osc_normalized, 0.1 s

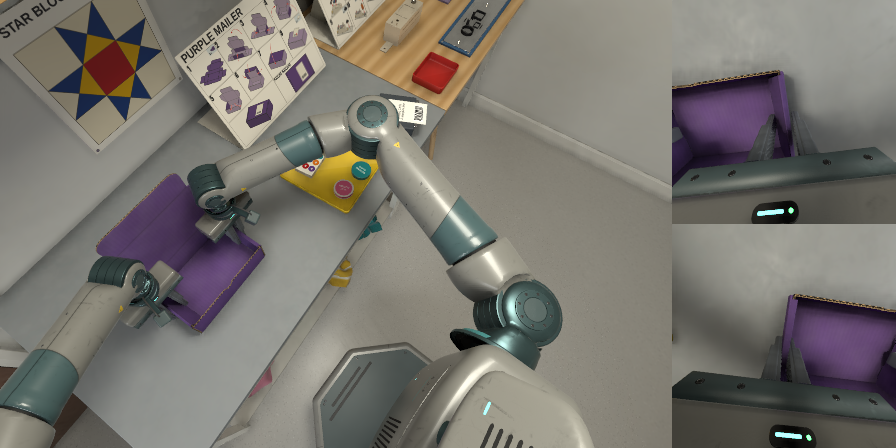R 660 -93 27, 1 1 -100, -6 100 1, 9. L 645 131 33, 0 0 -100, -6 100 0, 29. Base. Camera 249 42 911, 24 -33 -91, -79 -62 1

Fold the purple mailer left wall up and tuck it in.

[0.000, 0.000, 0.000, 0.000, 0.000, 0.000, 1.00, 0.000, 0.000, 0.000, -0.004, -0.001, -0.001, 1.00, 0.000, 0.000, 0.000]
